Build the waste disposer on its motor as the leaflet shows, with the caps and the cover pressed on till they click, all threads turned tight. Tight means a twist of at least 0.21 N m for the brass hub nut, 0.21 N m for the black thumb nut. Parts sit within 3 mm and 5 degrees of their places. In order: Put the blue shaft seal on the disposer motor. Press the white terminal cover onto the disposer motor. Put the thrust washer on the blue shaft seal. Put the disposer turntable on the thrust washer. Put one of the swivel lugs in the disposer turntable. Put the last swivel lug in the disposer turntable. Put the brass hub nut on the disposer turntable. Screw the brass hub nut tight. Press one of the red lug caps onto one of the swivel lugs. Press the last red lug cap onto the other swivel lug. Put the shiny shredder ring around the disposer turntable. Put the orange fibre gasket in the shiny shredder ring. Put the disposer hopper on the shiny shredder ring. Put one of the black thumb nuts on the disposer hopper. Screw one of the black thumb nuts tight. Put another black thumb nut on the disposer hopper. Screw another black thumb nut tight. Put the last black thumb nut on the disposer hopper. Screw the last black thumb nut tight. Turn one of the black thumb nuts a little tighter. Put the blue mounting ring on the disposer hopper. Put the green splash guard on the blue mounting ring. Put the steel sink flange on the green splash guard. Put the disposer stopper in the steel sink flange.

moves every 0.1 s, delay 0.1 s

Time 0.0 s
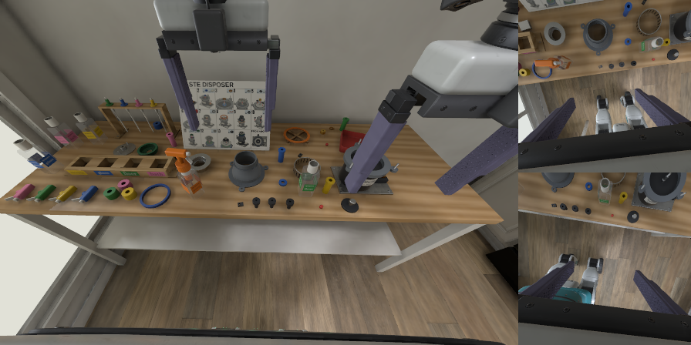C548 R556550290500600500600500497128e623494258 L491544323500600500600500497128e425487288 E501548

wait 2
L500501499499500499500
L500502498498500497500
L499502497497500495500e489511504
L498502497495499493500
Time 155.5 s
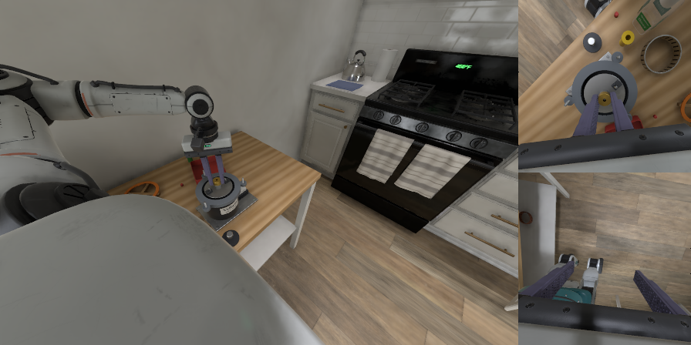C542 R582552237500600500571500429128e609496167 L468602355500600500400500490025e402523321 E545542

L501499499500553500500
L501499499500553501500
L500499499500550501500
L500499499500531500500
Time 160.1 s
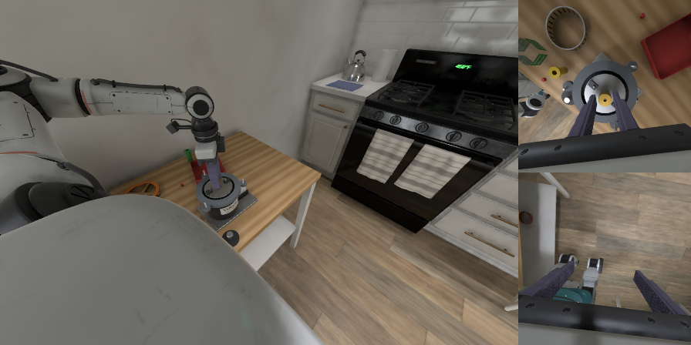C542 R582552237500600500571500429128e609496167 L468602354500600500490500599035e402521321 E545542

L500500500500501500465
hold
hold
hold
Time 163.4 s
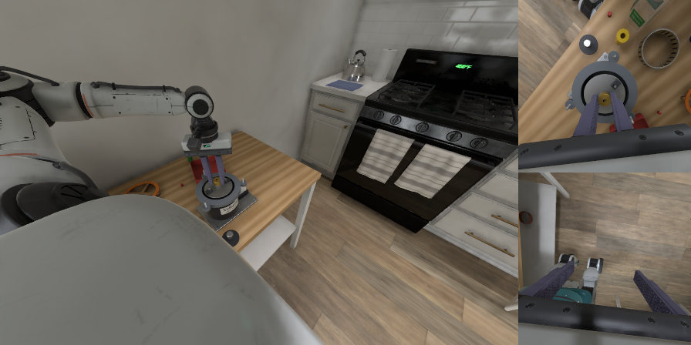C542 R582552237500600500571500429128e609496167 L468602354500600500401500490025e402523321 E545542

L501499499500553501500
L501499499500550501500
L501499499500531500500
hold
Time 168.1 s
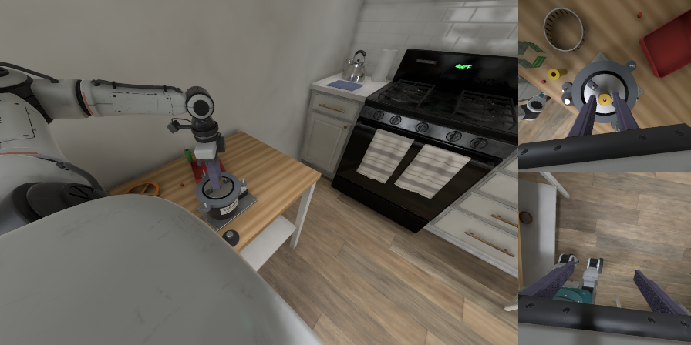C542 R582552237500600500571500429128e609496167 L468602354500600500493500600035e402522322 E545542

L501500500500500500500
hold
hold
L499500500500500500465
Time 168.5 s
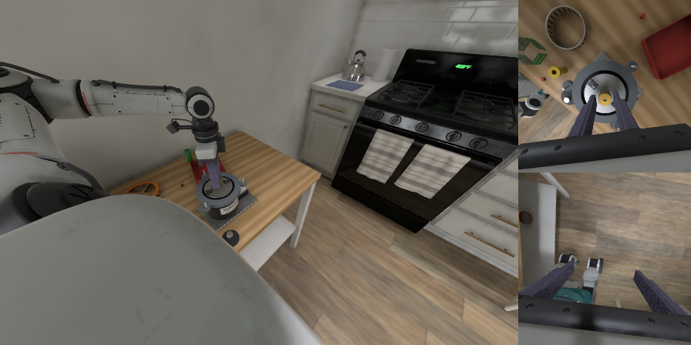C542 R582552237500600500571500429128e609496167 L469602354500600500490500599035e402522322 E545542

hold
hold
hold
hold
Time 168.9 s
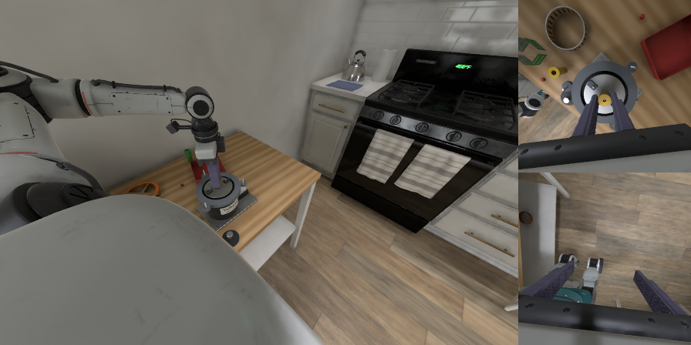C542 R582552237500600500571500429128e609496167 L468602355500600500489499599026e402521321 E545542

hold
L501500499500504500500
L501500499500523500500
L501500499500543500500
L500500499500552500500
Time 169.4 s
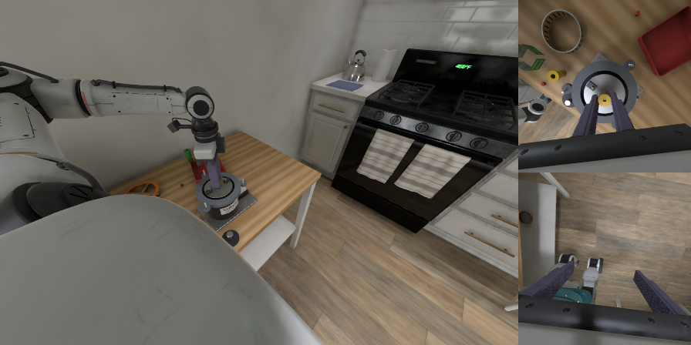C542 R582552237500600500571500429128e609496167 L469602355500600501505499600025e402522321 E545542

L500500500500554500500
L500500500500553500500
L500500500500553501500
L500500500500553501500
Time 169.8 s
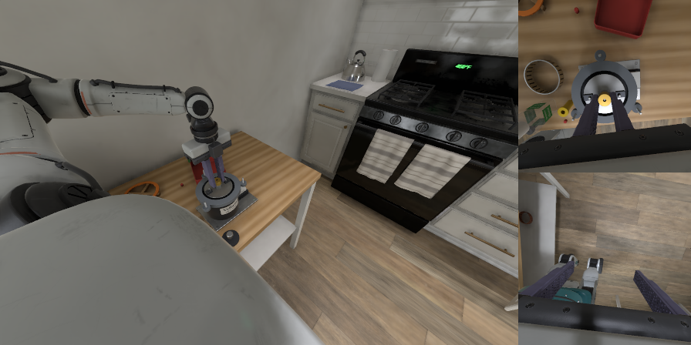C542 R582552237500600500571500429128e609496167 L468602355500600500575500566025e402521321 E545542

L500500500500553501500
L500500500500553501500
L501499500500553501500
L501499500500554501500
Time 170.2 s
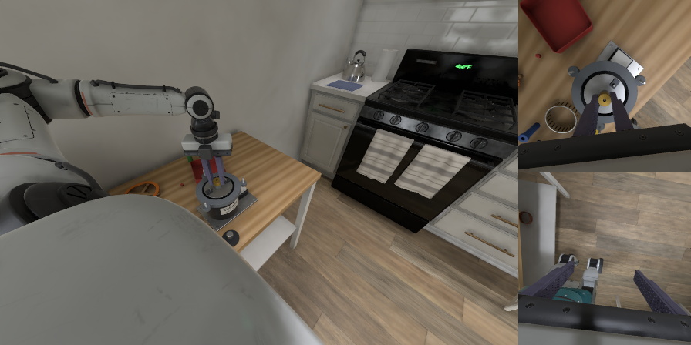C542 R582552237500600500571500429128e609496167 L468602354500600500600500501025e402522321 E545542

L501499500500554500500
L501499500500553500500
L501499500500553500500
L501499500500553500500
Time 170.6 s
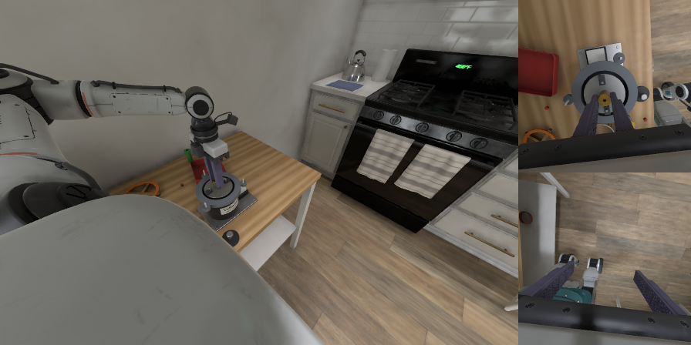C542 R582552237500600500571500429128e609496167 L468602354500600500562500421025e402522321 E545542

L501499500501553500500
L501499500501554500500
L501499499500554500500
L501499499500553500500
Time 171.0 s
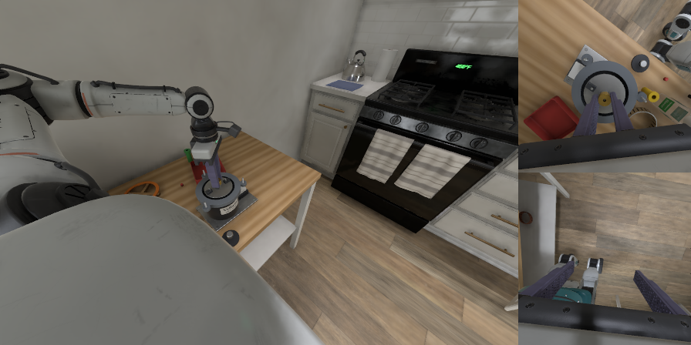C542 R582552237500600500571500429128e609496167 L468602354500600500485500401025e402522321 E545542

L501499499501553500500
L501499499501553500500
L501499499500553500500
L501499499500554500500
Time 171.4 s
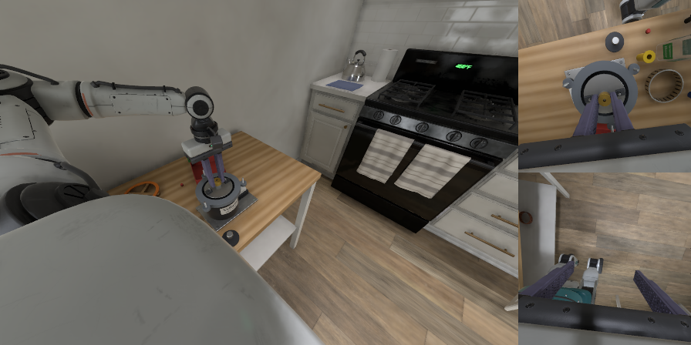C542 R582552237500600500571500429128e609496167 L468602355500600500418500443025e402523321 E545542

L501499499500554500500
L501499499500553500500
L501499499500553501500
L501499499500553501500
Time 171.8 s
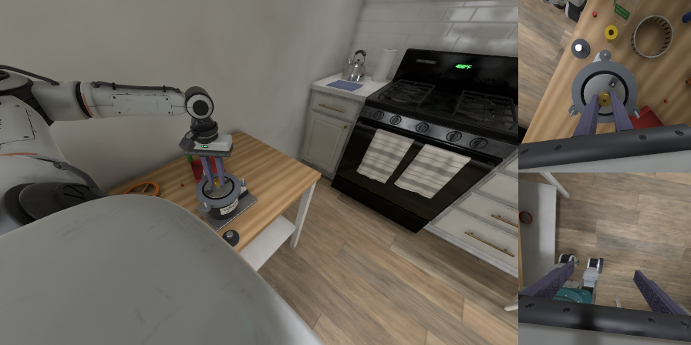C542 R582552237500600500571500429128e609496167 L468602355500600500402500521025e402523321 E545542

L501499499500550500500
L500499499500531500500
L500499499500511500500
hold
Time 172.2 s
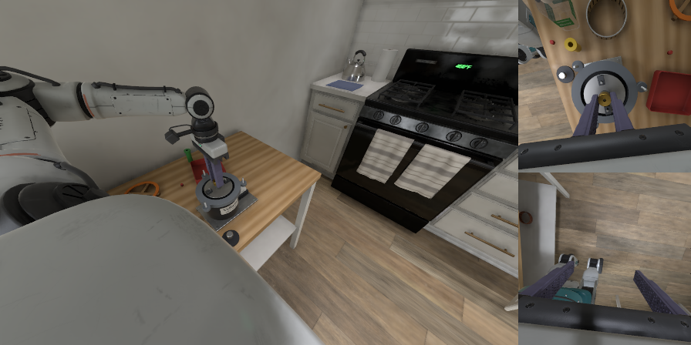C542 R582552237500600500571500429128e609496167 L468602355500600500436500577025e402523322 E545542

hold
L500499499500499500510
hold
hold
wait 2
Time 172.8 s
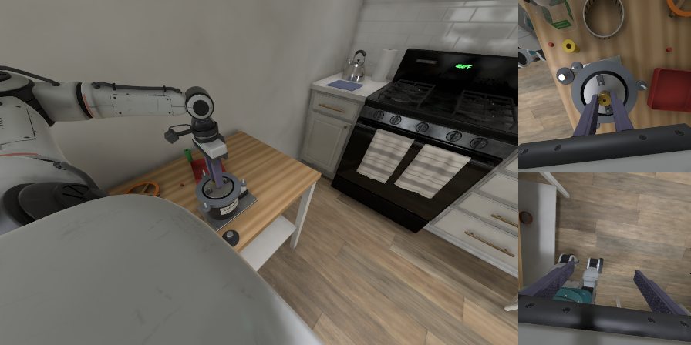C542 R582552237500600500571500429128e609496167 L468602355500600500437500578025e402523321 E545542

hold
hold
hold
L500501500500496500500
L500501500500478500500
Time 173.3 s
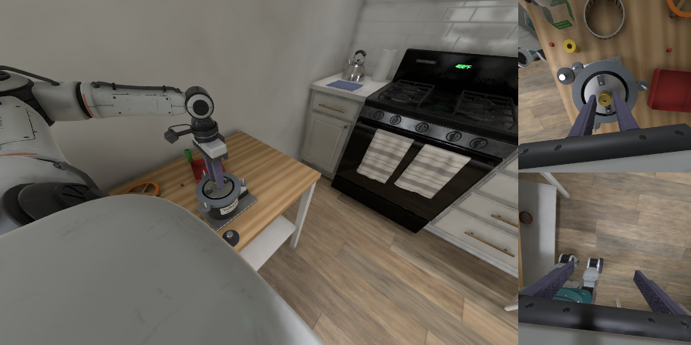C542 R582552237500600500571500429128e609496167 L468602354500600500436500577035e402523322 E545542

L500500500500457500500
L500500500500448500500
L500500500500447500500e499503500
L500500500500447500500
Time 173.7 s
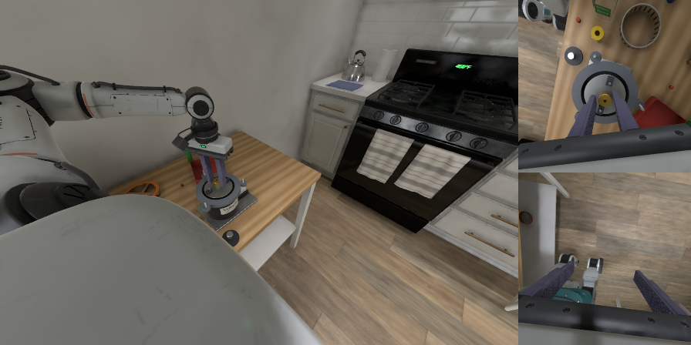C542 R582552237500600500571500429128e609496167 L468602354500600500403500524035e402523322 E545542

L500500500500447500500
L500500500500447500500
L500500500500447500500
L500500500500447500500
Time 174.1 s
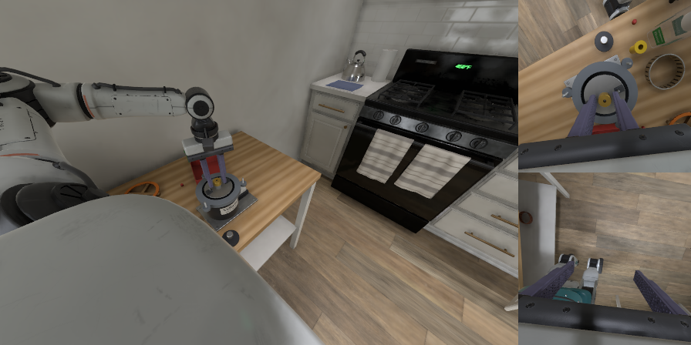C542 R582552237500600500571500429128e609496167 L468602354500600500416500446035e402524322 E545542

L500500501500447500500
L500500500500447500500
L500500500500447500500
L500500500500447500500
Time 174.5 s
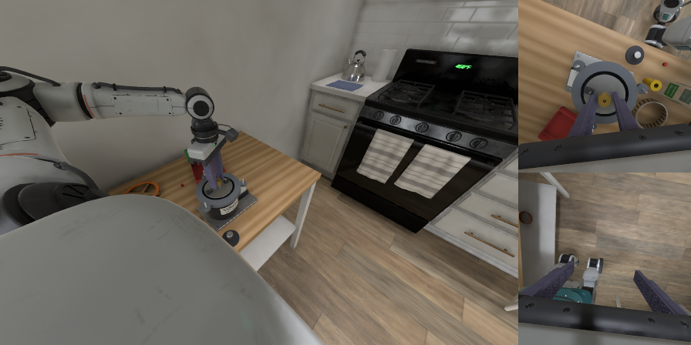C542 R582552237500600500571500429128e609496167 L468602354500600500481500402035e402523322 E545542

L500500500500446500500
L500500500500446500500
L500500500500447500500
L500500500500447500500
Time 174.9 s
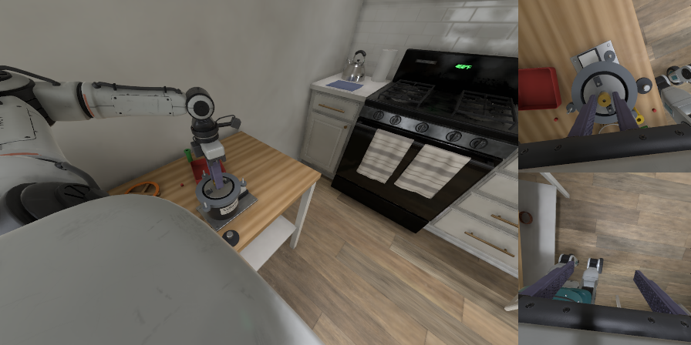C542 R582552237500600500571500429128e609496167 L469602354500600500559500419035e402523322 E545542

L500500500500447499500
L500500500500447499500
L500500499500447500500
L501500500500447500500
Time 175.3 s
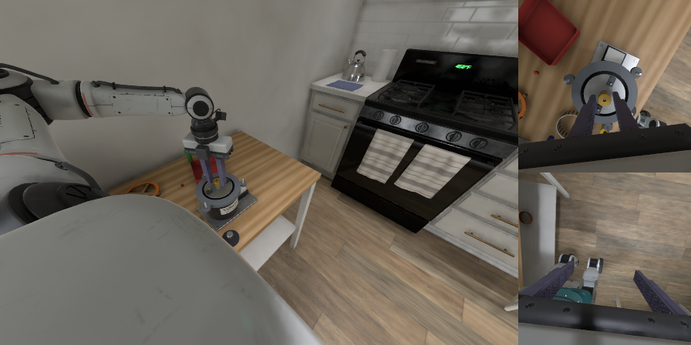C542 R582552237500600500571500429128e609496167 L468602355500600500597500477035e402522321 E545542

L500500500500447499500
L500500500500447499500
L500500499500447500500
L500500500500447500500
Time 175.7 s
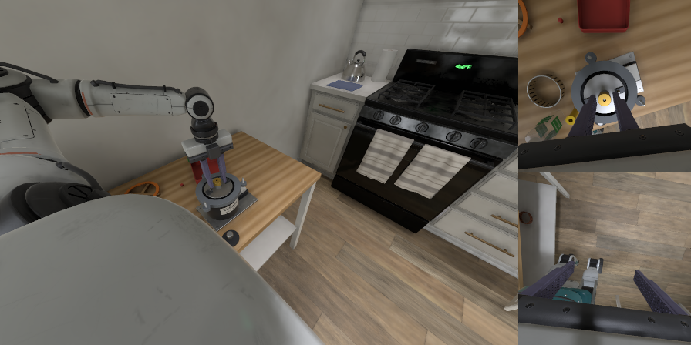C542 R582552237500600500571500429128e609496167 L469602354500600501577500563035e402522322 E545542

L500500500500447499500
L500500500500446499500
L500500500500450500500
L500500501500470500500
